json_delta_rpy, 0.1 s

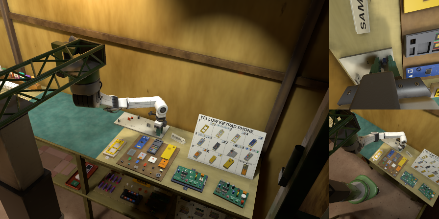R 814 -185 881, 0 0 -100, -100 -2 0, 23. Base. Camera -507 -770 2084, 76 32 -57, 43 -90 7

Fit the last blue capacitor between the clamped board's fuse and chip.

{"arm": {"grip": 0.11}}
